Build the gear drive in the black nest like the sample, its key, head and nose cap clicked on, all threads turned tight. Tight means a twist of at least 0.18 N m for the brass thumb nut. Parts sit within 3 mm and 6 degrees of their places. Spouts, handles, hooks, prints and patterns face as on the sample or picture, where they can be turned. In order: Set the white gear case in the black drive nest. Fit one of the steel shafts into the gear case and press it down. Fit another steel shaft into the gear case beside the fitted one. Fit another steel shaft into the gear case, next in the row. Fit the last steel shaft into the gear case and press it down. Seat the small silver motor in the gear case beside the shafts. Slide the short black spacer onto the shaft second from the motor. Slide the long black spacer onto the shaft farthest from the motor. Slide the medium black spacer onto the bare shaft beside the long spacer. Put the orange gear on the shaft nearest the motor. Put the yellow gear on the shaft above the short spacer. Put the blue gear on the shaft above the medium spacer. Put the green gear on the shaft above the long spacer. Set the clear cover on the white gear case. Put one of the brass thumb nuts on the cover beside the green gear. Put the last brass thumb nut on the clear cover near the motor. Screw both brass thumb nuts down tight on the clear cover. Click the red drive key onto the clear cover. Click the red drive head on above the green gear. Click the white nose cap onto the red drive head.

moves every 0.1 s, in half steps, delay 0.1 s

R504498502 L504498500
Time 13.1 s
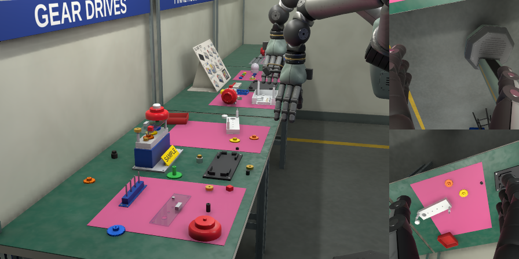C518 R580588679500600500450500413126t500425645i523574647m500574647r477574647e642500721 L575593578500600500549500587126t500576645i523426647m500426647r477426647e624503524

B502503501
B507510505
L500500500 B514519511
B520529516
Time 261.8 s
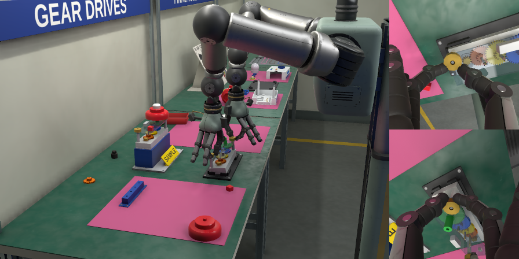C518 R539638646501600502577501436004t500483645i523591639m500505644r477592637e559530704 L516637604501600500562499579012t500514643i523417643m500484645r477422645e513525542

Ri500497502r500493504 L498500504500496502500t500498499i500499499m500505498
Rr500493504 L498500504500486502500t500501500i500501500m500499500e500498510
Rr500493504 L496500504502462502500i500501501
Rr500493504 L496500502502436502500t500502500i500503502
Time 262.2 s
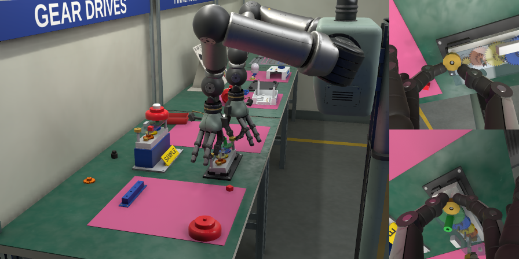C518 R539638646501600502577501436004t500483645i523588641m500505644r477584642e559530704 L516637605501600499555500583016t500514643i523417643m500481646r477422645e513525543

L498500498500410502500m500502499
L500500496500396500500t500506501i500497498m500499500r500495498
L500500496500390500500t500506501i500495497e494522492
L500500496500390500500m500498500
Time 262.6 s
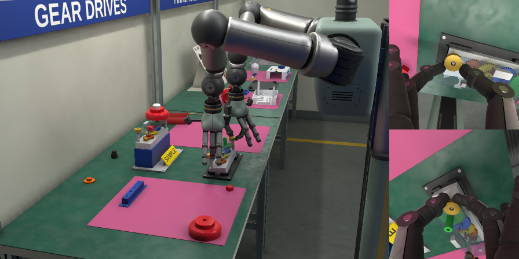C518 R539638646501600502577501436003t500484645i523587641m500505644r477579645e559530704 L516637605500600500490500600020t500518643i523417644m500480646r477420645e512530540

L500500496500390500500t500503500i500498499m500499500r500499499
L502500496500390500500t500502500i500499500m500501500e496520494
L502500498500390500500m500505499
L506498504502404500500t500498499m500507498
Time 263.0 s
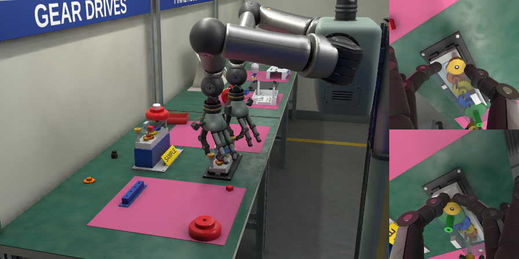C518 R539639646501600502577500436003t500485645i523587641m500506644r477578645e559530704 L515638604500600499419500559033t500525644i523413641m500474647r477418643e511534538

L509498514504446500500t500496499m500508498
R491496480 Lt500496499m500508498
L509498524506496500500t500495499
Lm500507498
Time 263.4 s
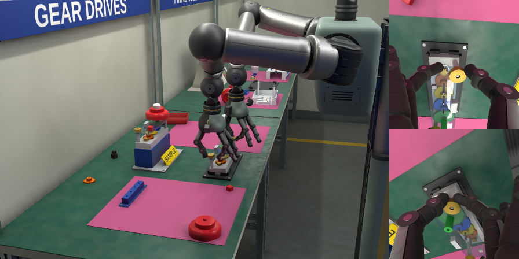C518 R539639646501600503577501436004t500484645i523587641m500506644r477578645e559530704 L514638602499600498404500529029t500524644i523414642m500477646r477418643e511535538

Lt500494498m500508498
Lt500501501i500483487m500504500r500479486
L507498524506500500500t500502501
L509498524506504500500
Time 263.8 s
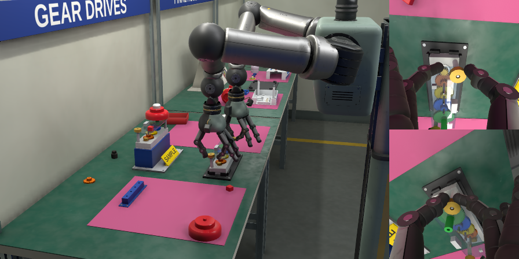C518 R539639646501600502577501436004t500484645i523587641m500506644r477578645e559530704 L514638602499600497405500530030t500525644i523404635m500477646r477403634e511535538

L509498524508506500500m500505500
L507498524508504498500
L507498524506504498500m500505500
L507500522506512500500m500506500
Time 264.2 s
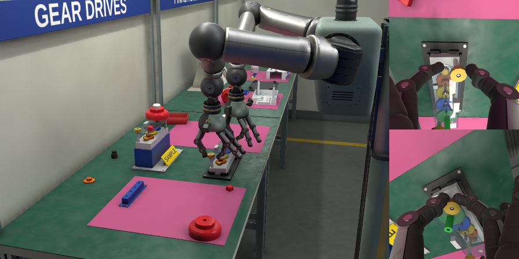C518 R539639646501600502577501436004t500484645i523587641m500506644r477578645e559530704 L515637602500600497406501534031t500526645i523399630m500478647r477397629e511535538

L507500522508534500500e502490510
L507500520506552500500m500507499e502486510
L507500518506560500500m500508499
L507500512504562498500t500499500
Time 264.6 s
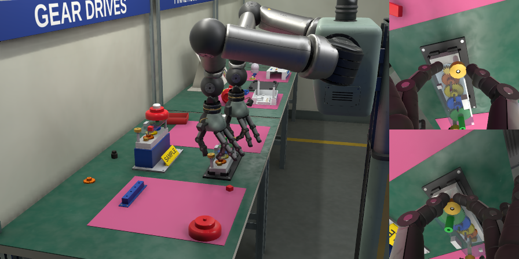C518 R539639646501600502577500436003t500485645i523587641m500506644r477578645e559530704 L515637604499600499423500564033t500527645i523399630m500476648r477397629e511532539

L506500508504562498500m500510498
L504500504504554500500m500507498
L500500500504532500500t500495499m500511496r500501501
Lt500488497i500502502m500521492r500503503
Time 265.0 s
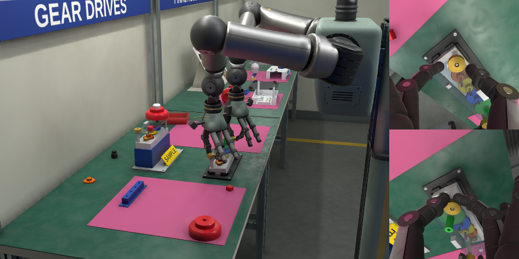C518 R539638646501600502577500436003t500485645i523587641m500506644r477578645e559530704 L516637605500600500451500587030t500526645i523399630m500478648r477397629e512531540

L500500498t500482493i500505504m500530486r500506505
Lt500481492i500508506m500533483r500507506
Li500507506r500507505
Lt500483493i500507505r500506505
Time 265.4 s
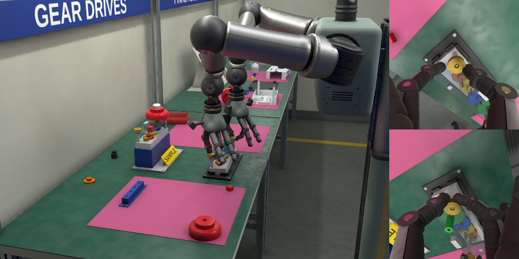C518 R539638646501600502577500436003t500485645i523587641m500506644r477578645e559530704 L515638605500600500452500588023t500521644i523406636m500480647r477404635e512531540

Li500507504r500507505
Li500507504r500507504
Li500507504r500505503
Li500507504r500504503
